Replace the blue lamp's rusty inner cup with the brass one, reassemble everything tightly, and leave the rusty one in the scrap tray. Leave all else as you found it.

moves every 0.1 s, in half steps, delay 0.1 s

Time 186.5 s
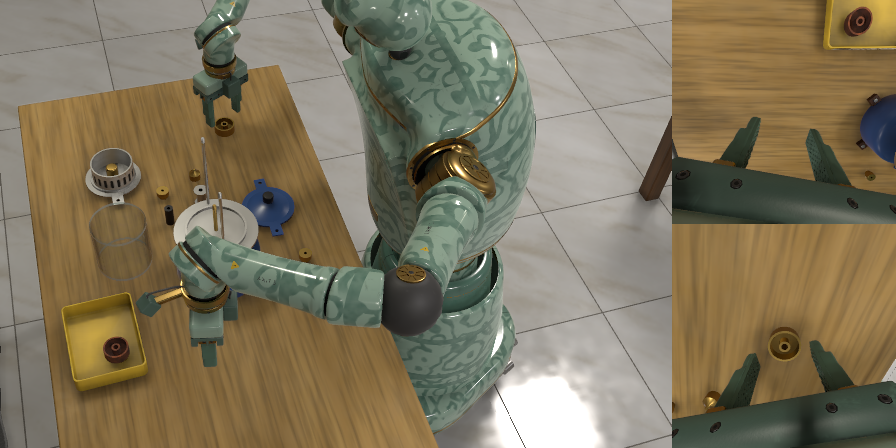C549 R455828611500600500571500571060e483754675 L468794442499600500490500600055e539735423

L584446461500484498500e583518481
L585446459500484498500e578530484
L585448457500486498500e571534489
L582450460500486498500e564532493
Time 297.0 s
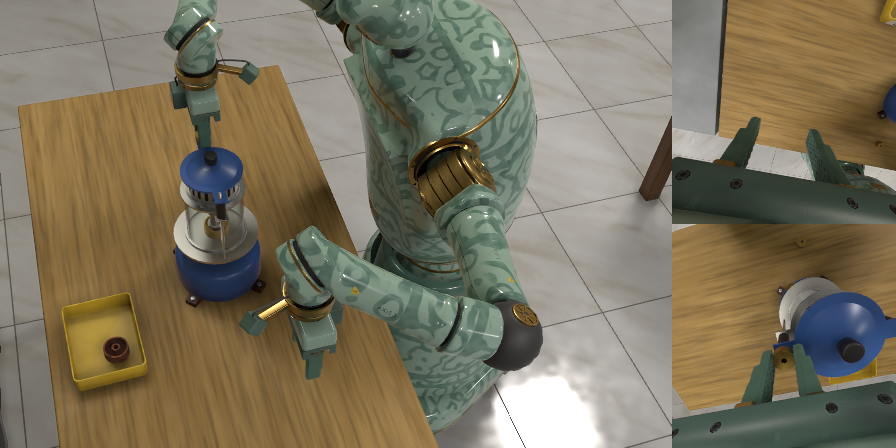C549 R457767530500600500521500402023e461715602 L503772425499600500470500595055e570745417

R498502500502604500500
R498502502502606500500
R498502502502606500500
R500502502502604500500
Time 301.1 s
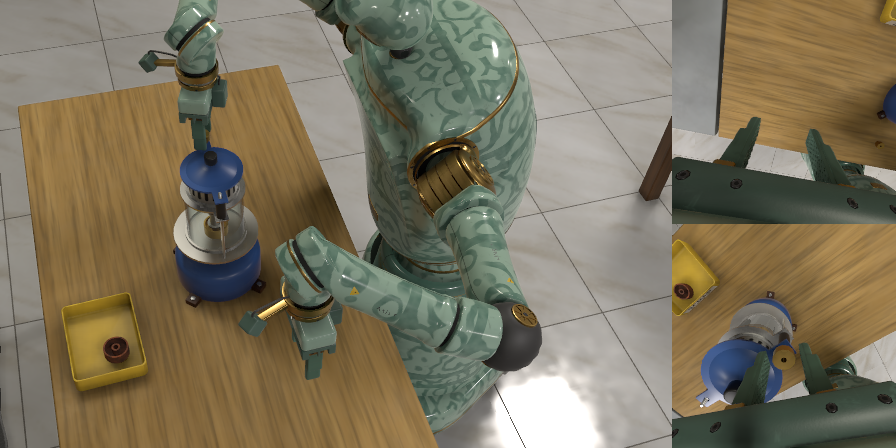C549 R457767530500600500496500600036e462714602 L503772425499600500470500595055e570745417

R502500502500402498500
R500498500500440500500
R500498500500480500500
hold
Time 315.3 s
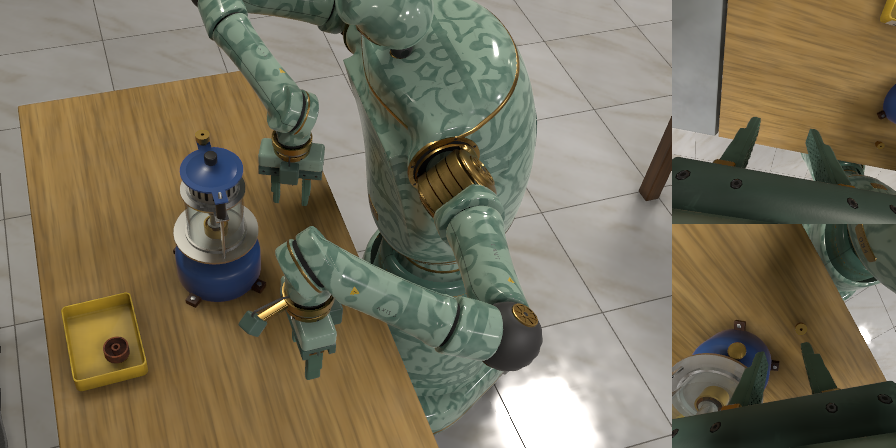C549 R496803527500600500600500496041e458729586 L503772425499600500470500595055e570745417

R519560483500464500500
R523560486500464500500
R522560490498464500500
R519556495498466500500
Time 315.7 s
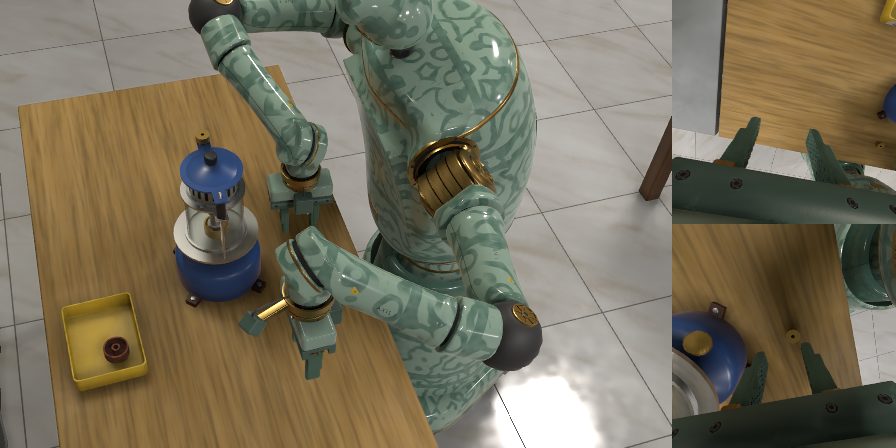C549 R500817523500600501597500524041e459737577 L503772425499600500470500595055e570745417

R513548498500470500500
R506528499500482500500
R502508500
R502500502
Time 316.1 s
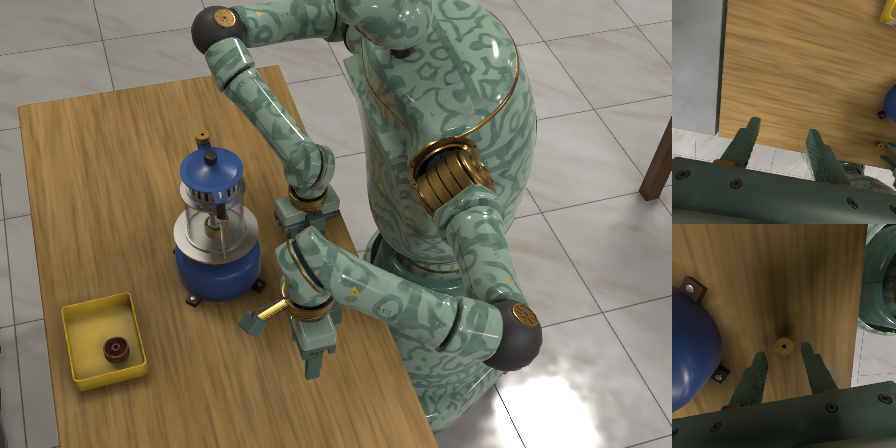C549 R503828522500600500590500544041e461742572 L503772425499600500470500595055e570745417

hold
R500502500
R500518500
R502532502
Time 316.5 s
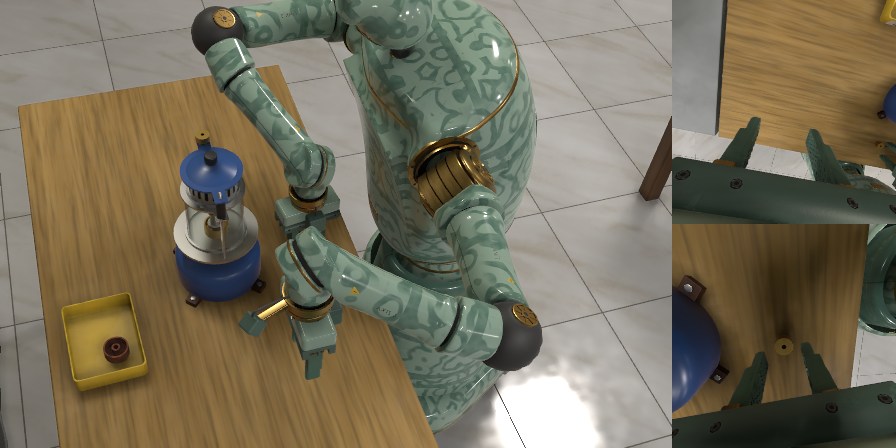C549 R503828522500600500590500544041e460743572 L503772425499600500470500595055e570745417

R502534502
R502528500
R502514500
hold
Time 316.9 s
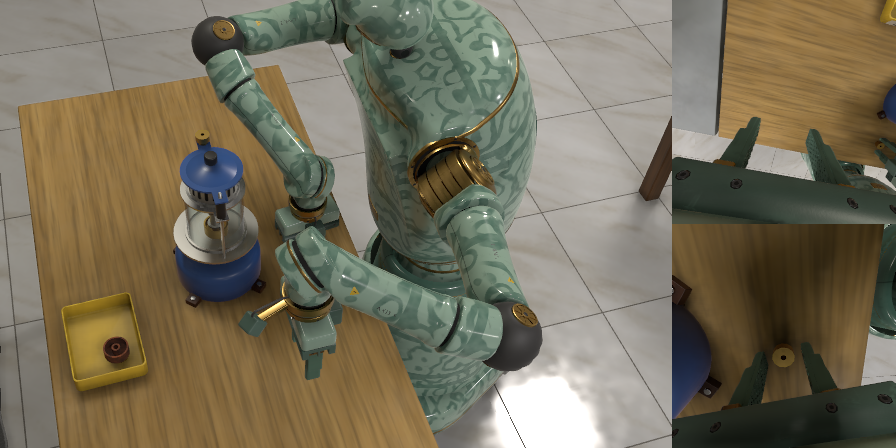C549 R503835522500600500590500544041e461747571 L503772425499600500470500595055e570745417

hold
R500500502500500500460
hold
hold
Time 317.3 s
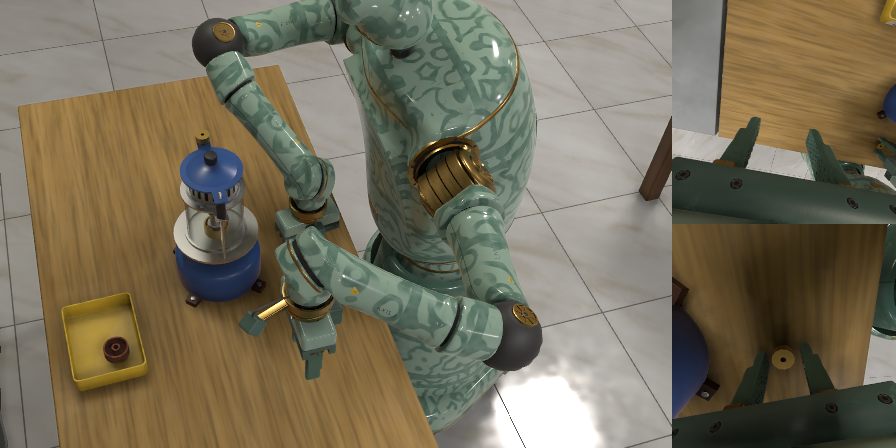C549 R503836522500600500590500544023e461747571 L503772425499600500470500595055e570745417

hold
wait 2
R500472500500494500500
R500446498500486500500
R496436497500476500500
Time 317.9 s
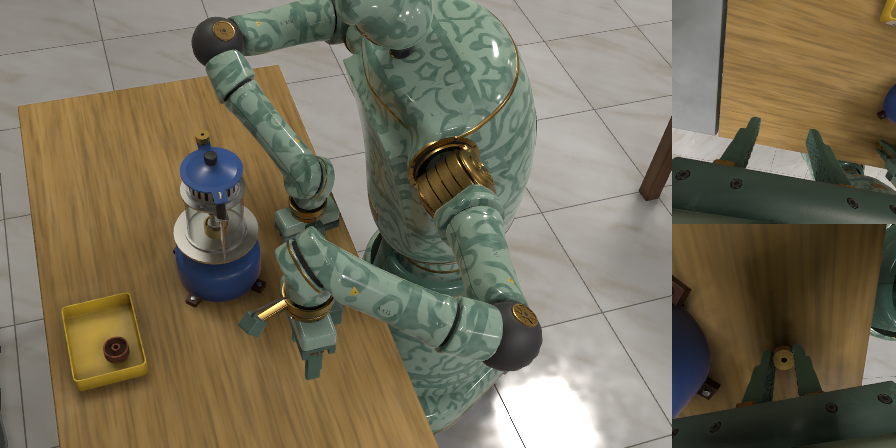C549 R503833522500600500589500545022e460746571 L503773425499600500470500595055e570745417

R493432495500468500500
R485432491500464500500
R482432487500462498500
R479434482500462498500
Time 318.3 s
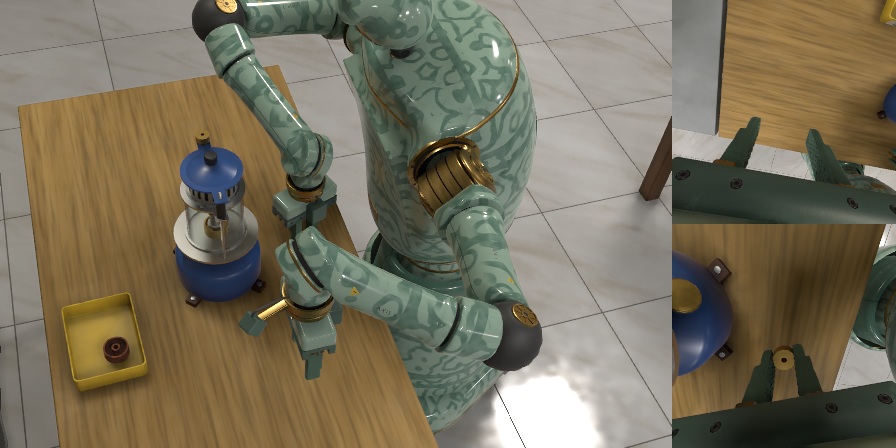C549 R501819521500600500576501564022e461735574 L503772425499600500470500595055e570745417

R475436481500464500500
R477436480500464500500
R482436478500462500500
R489434482500462500500
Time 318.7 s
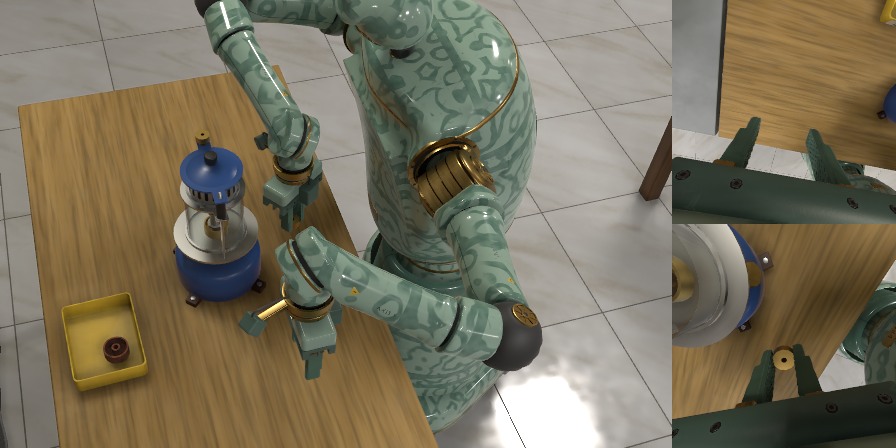C549 R496804516500600500555500584022e463727577 L503772425499600500470500595055e570745417

R495432485500464500500
R496430487500464500500
R496430487500462500500
R492432486500462500500
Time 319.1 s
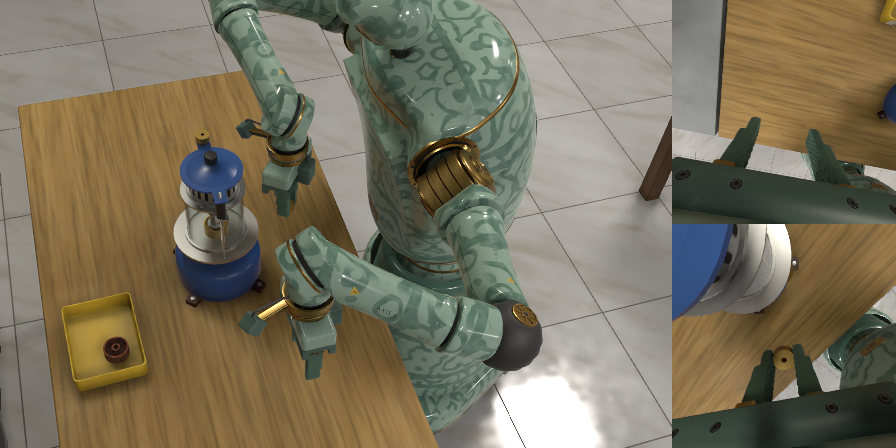C549 R494789513500600500529500596022e466719578 L503772425499600500470500595055e570745417

R488434488500464500500
R480436486500464500500
R473438483500462500500
R463444479500462500500
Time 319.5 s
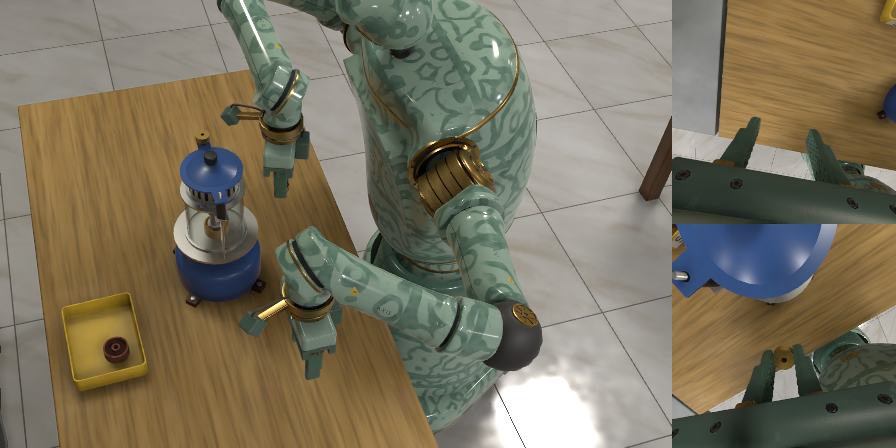C549 R491774510501600500501500600022e470713579 L503772425499600500470500595055e570745417

R456452476500462500500
R450460475500462502500
R446470474500462502500
R442480473500462500500
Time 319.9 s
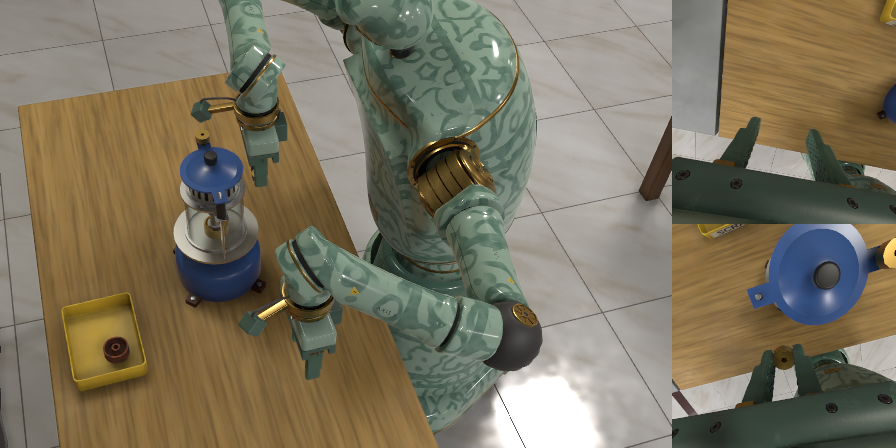C549 R481763504501600500472500596022e474710577 L503772425499600500470500595055e570745417

R440488473498464500500
R453502479498472502500
R472514489500482502500
R487510496500490502500
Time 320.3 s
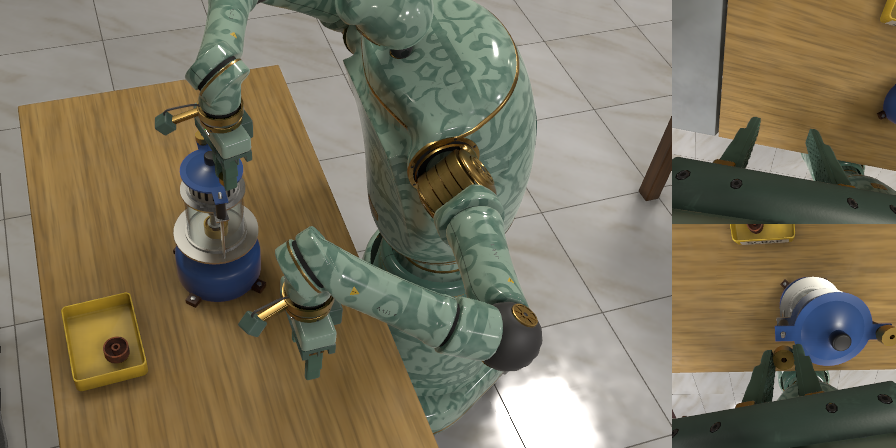C549 R469761499501600500449500586022e476712571 L503772425499600500470500595055e570745417

R496504499
hold
hold
hold
hold
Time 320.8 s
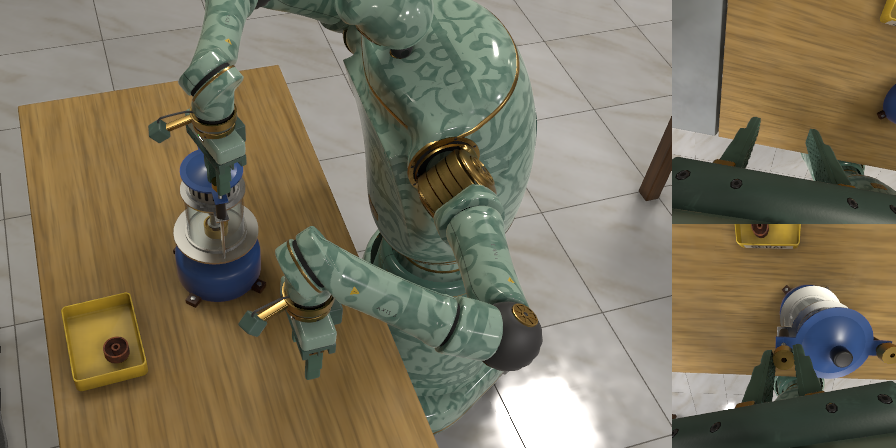C549 R467763498500600500445500583022e475714570 L503772425499600500470500595055e570745417

hold
R504498501
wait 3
R500502502
R500506502
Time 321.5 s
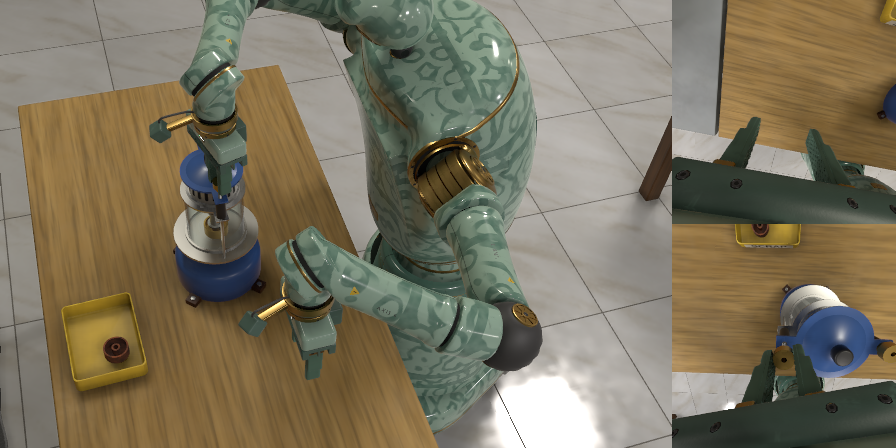C549 R467763498500600500445500583022e475714570 L503772425499600500470500595055e570745417

R500508500
R500508500
R502508500
R502508500
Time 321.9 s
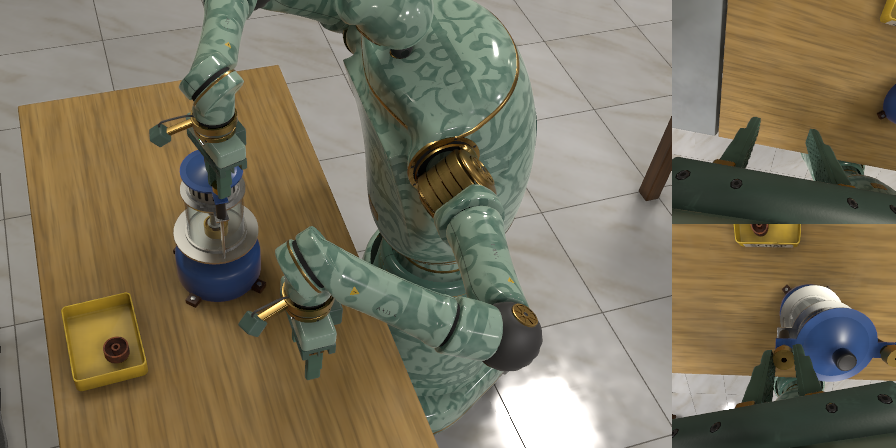C549 R467765498500600500445500583022e475714570 L503772425499600500470500595055e570745417

R502508500
R502510502
R502506502
hold
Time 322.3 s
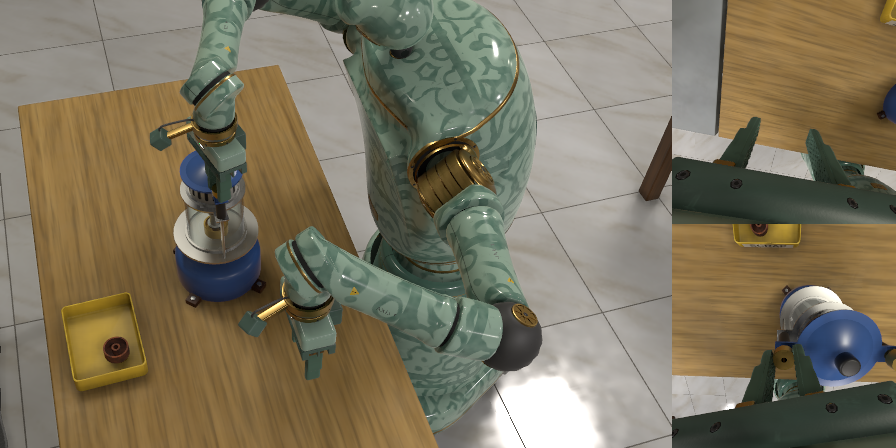C549 R467767498500600500445500583022e474715570 L503772425499600500470500595055e570745417

hold
R502498500500544500500
R502500500500590500500
R502500500500604500500
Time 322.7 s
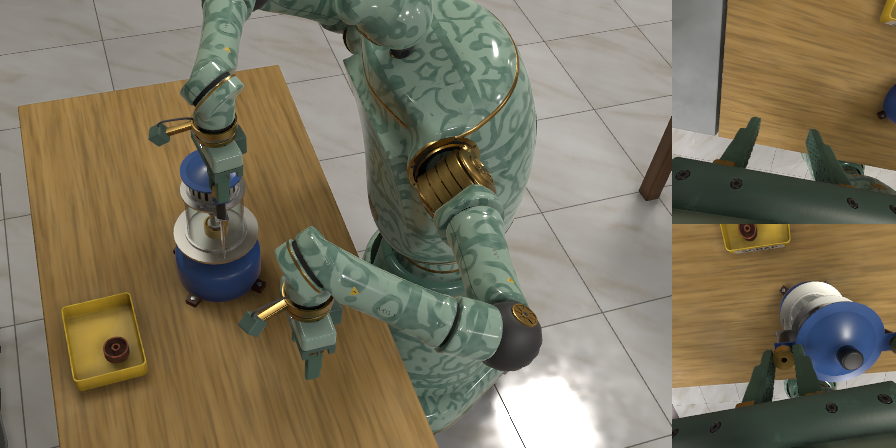C549 R467767498500600500466500594022e474715570 L503772425499600500470500595055e570745417

R502502500500604500500
R502502500500604500500
R502502500500606500500
R502502500500606500500
